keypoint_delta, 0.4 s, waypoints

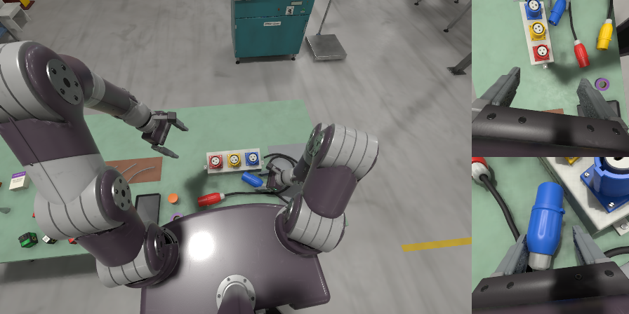R 114 887 350, -64 74 18, 26 0 97, 70. L -199 568 373, 41 91 8, -25 19 -95, 94. Camera 909, 0 88 48, 100 0 0

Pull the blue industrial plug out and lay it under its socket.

R502486500501500503498500495 L500500500
